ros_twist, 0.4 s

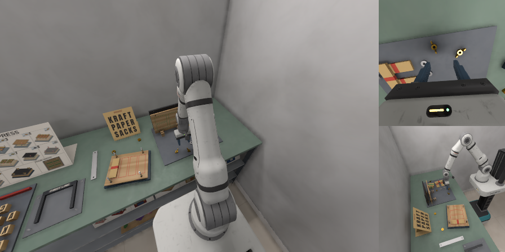R 495 -72 947, 0 0 -100, 4 100 0, 58. Base. Camera -3 117 1644, 64 -29 -71, -42 -91 0

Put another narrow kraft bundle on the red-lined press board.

twist: {linear: {x: 0.065, y: -0.223, z: 0.000}, angular: {x: 0.00, y: -0.01, z: 0.09}}
gripper: {position: 0.058}
cmd_vel: {linear: {x: 0.000, y: 0.000}, angular: {z: 0.000}}
